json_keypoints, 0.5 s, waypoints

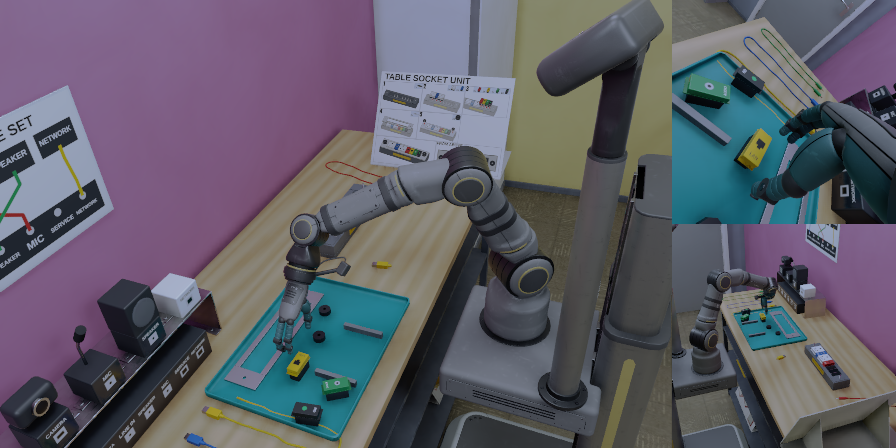R 436 286 84, 1 -1 -100, 10 100 -1, 60, tips 13 3 105, 18 75 105, 3 76 105. Base. Camera -57 965 900, 40 -73 -56, -90 -43 -10
{"arm": {"points": [435.2, 286.5, 203.8, 432.2, 245.9, 84.0, 439.9, 325.6, 83.6], "thumb": [12.8, 2.9, 104.6], "index": [18.0, 75.4, 105.2], "middle": [3.1, 75.7, 105.1]}, "base": [0.0, 0.0, 0.000]}

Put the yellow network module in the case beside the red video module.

{"arm": {"points": [429.2, 311.6, 188.8, 428.3, 270.9, 68.9, 430.4, 351.4, 68.7], "thumb": [12.9, 3.0, 104.5], "index": [17.9, 75.6, 105.2], "middle": [3.1, 75.1, 105.2]}, "base": [0.0, 0.1, 0.000]}
